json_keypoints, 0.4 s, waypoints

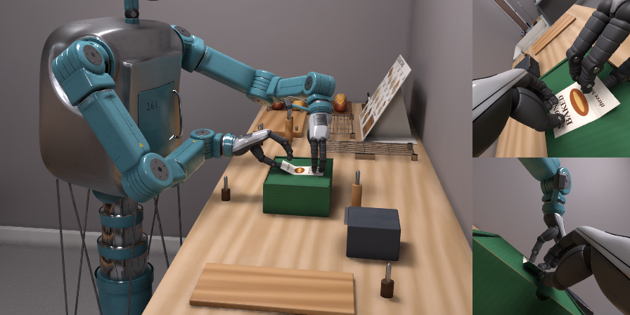R 461 87 106, 77 17 -61, 60 13 79, 20, tips 16 28 124, 22 64 126, 4 63 125. L 544 102 96, 0 -1 -100, -39 92 -1, 20, tips 16 -29 125, 21 -65 126, 4 -64 126. Base. Camera 958 -1477 593, -36 89 -28, 93 38 0
{"right": {"points": [368.4, 66.6, 180.2, 448.7, 84.6, 90.6, 472.9, 89.8, 122.4], "thumb": [15.9, 28.1, 124.4], "index": [21.5, 63.9, 125.6], "middle": [4.0, 63.0, 125.2]}, "left": {"points": [544.0, 102.9, 216.2, 536.1, 120.7, 96.1, 551.7, 83.7, 96.3], "thumb": [16.0, -29.4, 124.6], "index": [21.4, -64.8, 125.6], "middle": [3.7, -64.2, 125.8]}, "base": [0.0, 0.0, 0.000]}

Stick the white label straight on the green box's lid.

{"right": {"points": [338.2, 61.9, 182.8, 418.6, 78.9, 93.0, 442.7, 83.8, 124.4], "thumb": [15.4, 29.1, 124.4], "index": [21.5, 63.8, 125.6], "middle": [4.1, 62.7, 125.3]}, "left": {"points": [543.7, 103.7, 208.9, 536.0, 121.1, 88.9, 551.2, 85.1, 89.0], "thumb": [13.9, -31.4, 124.5], "index": [22.0, -65.6, 126.3], "middle": [4.6, -64.3, 125.8]}, "base": [-0.2, 0.3, 0.000]}
